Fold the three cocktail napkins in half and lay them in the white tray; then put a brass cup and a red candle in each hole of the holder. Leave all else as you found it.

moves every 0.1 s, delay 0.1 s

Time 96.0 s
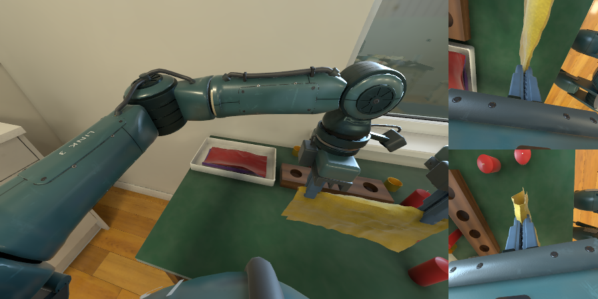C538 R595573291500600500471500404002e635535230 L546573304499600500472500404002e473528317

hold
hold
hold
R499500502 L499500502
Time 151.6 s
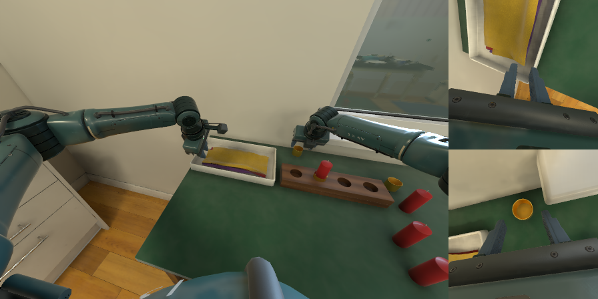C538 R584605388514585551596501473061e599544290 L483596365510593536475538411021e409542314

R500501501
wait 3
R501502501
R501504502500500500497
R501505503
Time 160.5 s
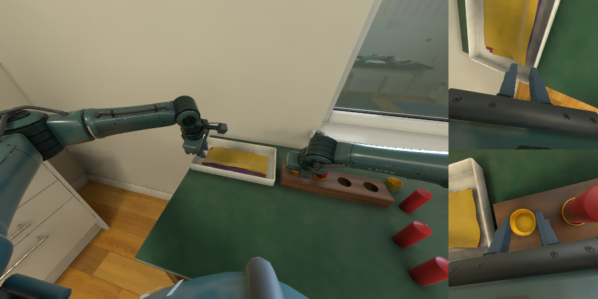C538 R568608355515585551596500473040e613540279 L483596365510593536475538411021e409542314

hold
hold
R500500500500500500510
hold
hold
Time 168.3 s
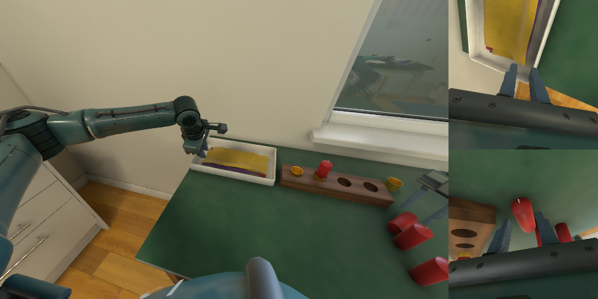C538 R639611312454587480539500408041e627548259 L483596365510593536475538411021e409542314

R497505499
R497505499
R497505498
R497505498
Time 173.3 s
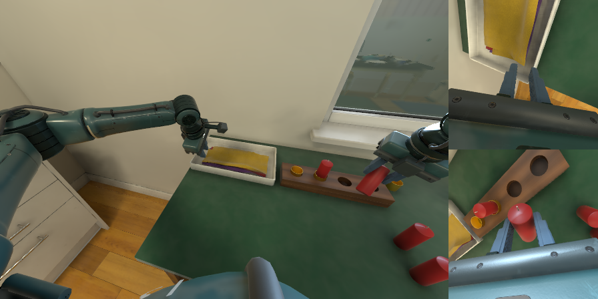C538 R602582327506593536576519438034e634534241 L483595365510593536475538411021e409542314

R477497509511493490500
R477497509511493490500
R477496509511494490500
R477496509511494491500
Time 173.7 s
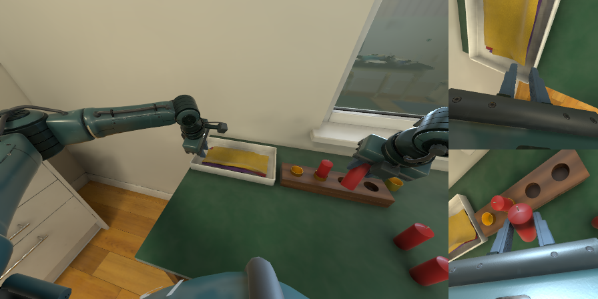C538 R592581331515585551584516449034e632533247 L483595365510593536475538411021e409542314

R477496509512493491500
R476495509512493490500
R476495509511494490500e492497521
R477496510511494490500e491497522
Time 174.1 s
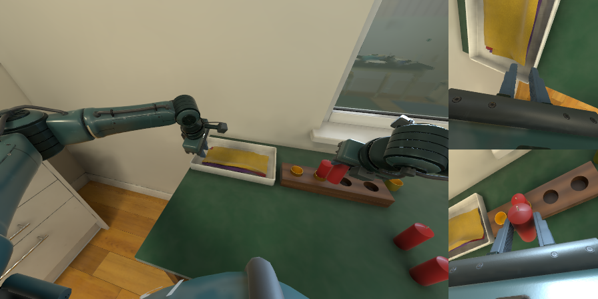C538 R582579335521572566591511459034e629533254 L483595365510593536475538411021e409541314

R478498512511494490500
R480503517510494492500
R482507523509495493500
R486512528508496494500
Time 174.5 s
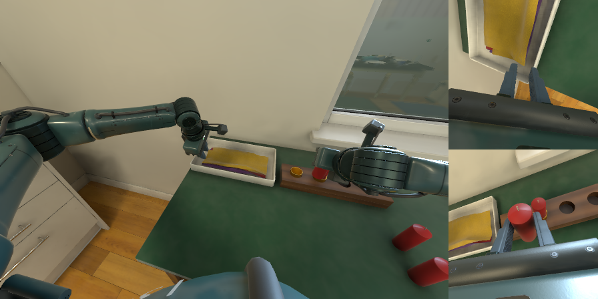C538 R574580340523560576594505467034e626535261 L483597365510593536475538411021e409542314

R489516531506497495500
R494518528504497496500
R498518522
R500515515
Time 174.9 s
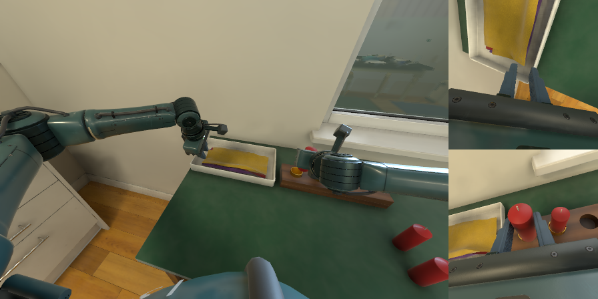C538 R569587353523551583596500473034e619540272 L483597365510593536475538411021e409542314

R501511509501500500500
R501505504
R501502501
hold
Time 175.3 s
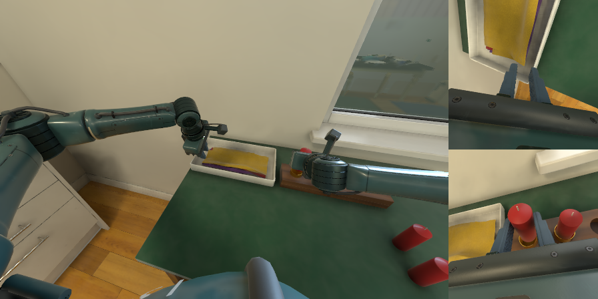C538 R569591356523550583596500473034e618542273 L483597365510593536475538411021e409542314

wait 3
R499500500
R497502499
R496503498
R497504498
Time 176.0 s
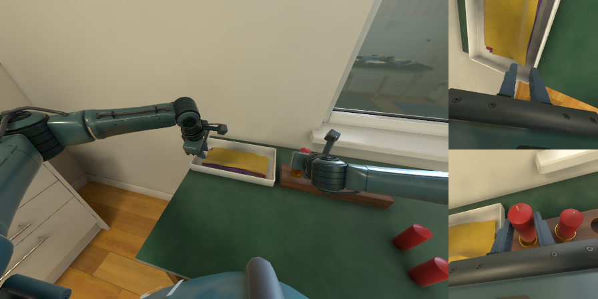C538 R569592356523550583596500473034e618543273 L483597365510593536475538411021e409542314

R499504499
R500505500
R500504500
R500504500
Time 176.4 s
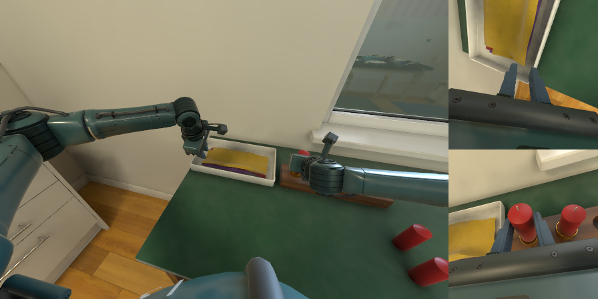C538 R568593355523550583596500473034e618544274 L483597365510593536475538411021e409542314

R500504500
R500504500
R500504500
R500504500
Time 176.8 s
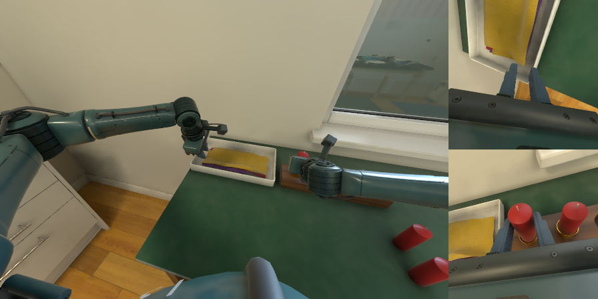C538 R568595355523550583596500473034e618544274 L483597365510593536475538411021e409542314

R500504500
R500504500e499496502
R500505500e497493504
R500504500e497492504
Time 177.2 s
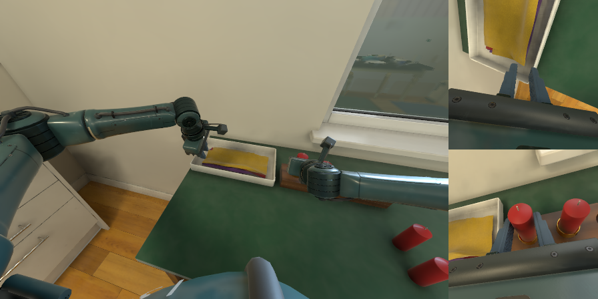C538 R568596355523550583596500473034e617544274 L483596365510593536475538411021e409542314

R500504500e497491504
R500504500e496492505
R499504500e496493504
R500504500e496493504
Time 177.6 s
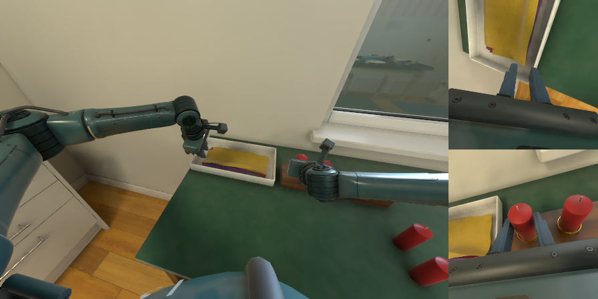C538 R568598356523550583596500473034e615540276 L483596365510593536475538411021e409542314

R500504500e496493504
R500504500e496492504
R500504500e494494505
R500502500e495495504
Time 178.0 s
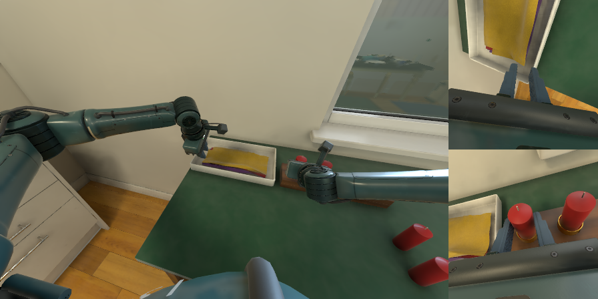C538 R568600355523550583596500473034e614538278 L483596365510593536475538411021e409542314

hold
hold
hold
R500501500500500500519
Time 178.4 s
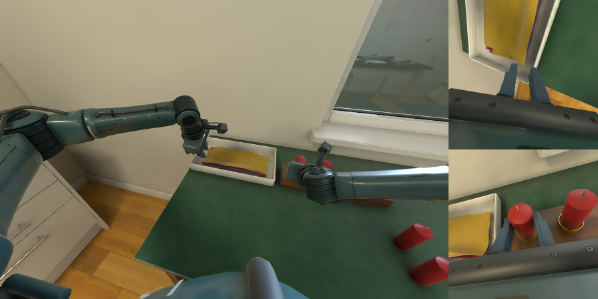C538 R568600356523550583596500473034e613536279 L483596365510593536475538411021e409542314

hold
R500500500
hold
hold
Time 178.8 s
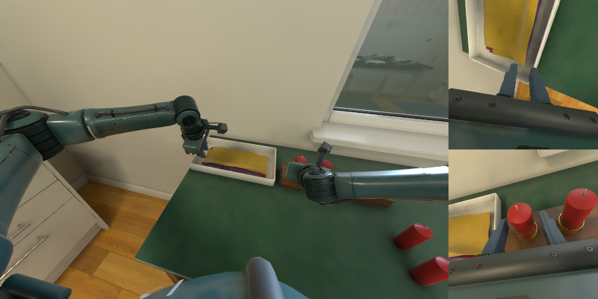C538 R568600355523550583596500473053e613536279 L483596365510593536475538411021e409542314

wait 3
R499497495
R498493490
R495488483
R494484477
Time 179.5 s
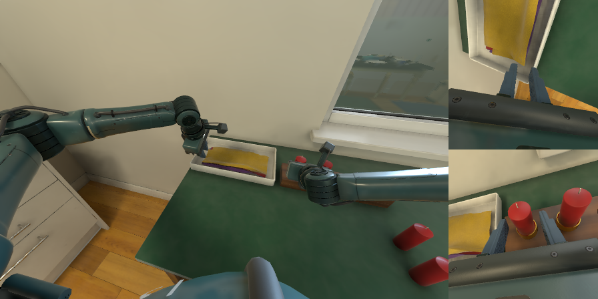C538 R567597352523550583596500473053e614535277 L483596365510593536475538411021e409542314

R496481472
R501479471499500500503
R514481477495502502500
R527484485490505504500
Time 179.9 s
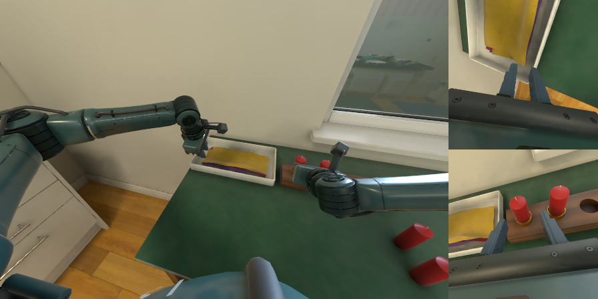C538 R568589341524552582596500472056e620530271 L483596365510593536475538411021e409542314

R537487491488506506500
R542489493488506506504
R544489494488506506500e518491461
R544489494488506506503e514493465
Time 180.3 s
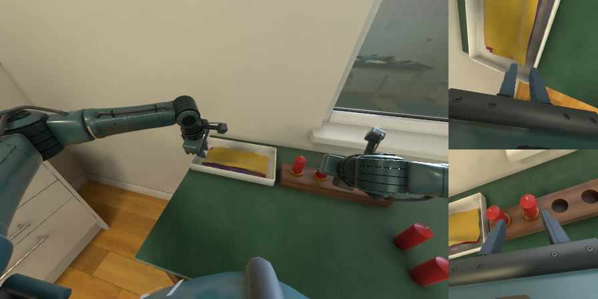C538 R585584337525568569593503463060e628526255 L483596365510593536475538411021e409542314

R544488494488506506500e511494468
R544489494487505505500e509499473
R543490494487505505500e506500479
R543492495488506505500e504500485
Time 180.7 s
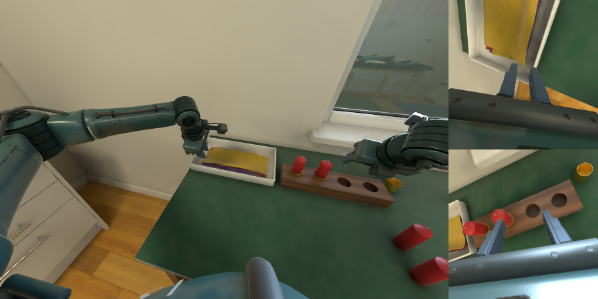C538 R603580335524581554590503456063e632525243 L483596365510593536475538411021e409542314

R543498498489506505500e503501490
R543504502491505505503e501502497
R543511505491504504500
R543514507492503503500
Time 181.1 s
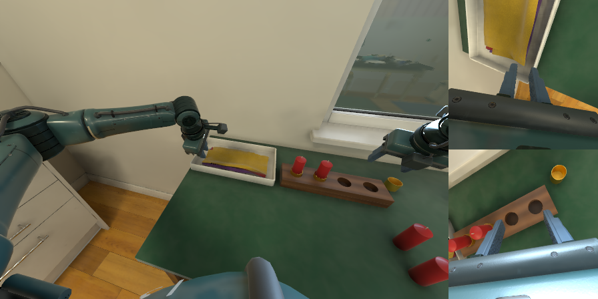C538 R621581335521589541586503449066e632525241 L483596365510593536475538411021e409542314

R542515507492503503500
R542515507492504504500
R542515508493504504500
R541516508493504503500
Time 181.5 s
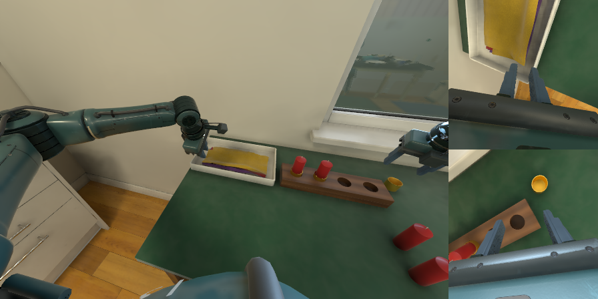C538 R637586337518594530583501445066e632527245 L483596365510593536475538411021e409542314

R535521508494503502500
R527526508496502502500
R518530508498502501500
R510529508
